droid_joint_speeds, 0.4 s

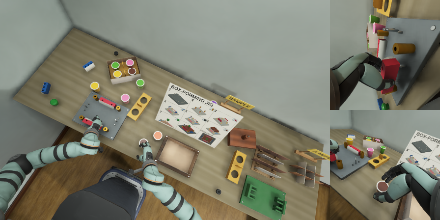R joints 38 41 -52 122 50 -76 99, 413 -31 135, -7 46 -89, 99 14 -1, 39, tips 13 14 104, 18 64 106, 3 65 105. L joints 21 34 -39 113 27 -120 72, 435 265 64, 0 60 -80, -100 0 0, 24, tips 14 -22 104, 18 -59 105, 4 -59 105. Torso joints 290. Base. Camera 381 -81 964, 32 3 -95, 42 -90 11

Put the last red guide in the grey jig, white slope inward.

[0.00, 0.00, 0.00, 0.00, 0.00, 0.00, 0.00, 0.52, 0.000, 0.000, 0.000, 0.000, 0.000, 0.000, 0.000, 0.000, 0.000, 0.00, 0.03, -0.14, -0.05, -0.18, 0.07, 0.02, 0.88, 0.000, 0.000, 0.000, 0.000, 0.000, 0.000, 0.000, 0.000, 0.000, 0.000, 0.000, 0.000, 0.000]
